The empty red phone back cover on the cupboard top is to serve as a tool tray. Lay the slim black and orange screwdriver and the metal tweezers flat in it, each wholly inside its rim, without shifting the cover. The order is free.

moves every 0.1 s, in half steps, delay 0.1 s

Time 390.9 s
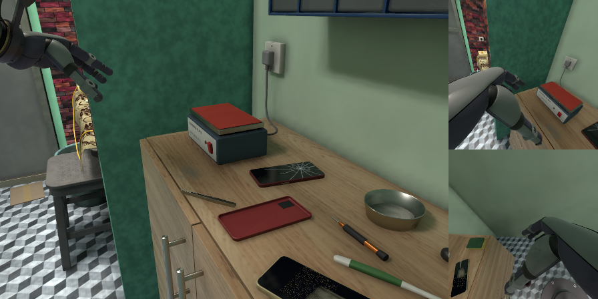C523 R460520279550577539524531408105t516488636i528615637m506616638r482616634 L441530410567571523521512403106t517512636i528385637m506384638r482384634

hold
Lm500501500
Lm500519500r501510502
Lm500542495r504541499
Lm500565476r506569479
Li500501500m500561461r505570459
Lm500538466r503544463
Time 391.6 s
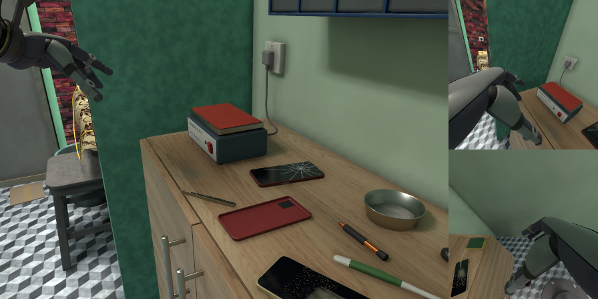C523 R460520279550577539524531408105t516488636i528615637m506616638r482616634 L441530410567571523521512403079t517512636i528385637m506448619r488450618

hold
Lr500505490
Li500501500m500501498r500503491
L511506497497504505500t500494501i499509501
L525516491493512512500t500489501i499514501
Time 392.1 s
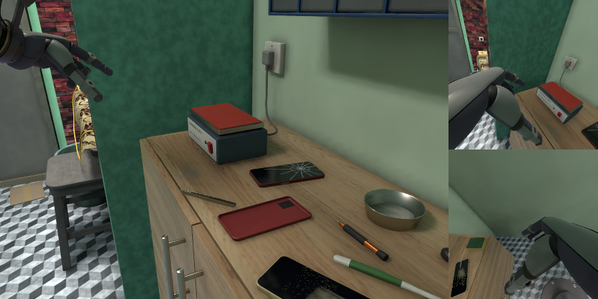C523 R460520279550577539524531408105t516488636i528615637m505616638r482616634 L442530410566572521519511403069t517511636i528388638m505463599r489469590

L535522487489518519500t500488501i499514501
L537524486488524521500t500488500i499512499
L539522487491528520500t500490499i499511491
L537522486493532517500t500490493i499511484
L535520487494534515500t500489485i499512477
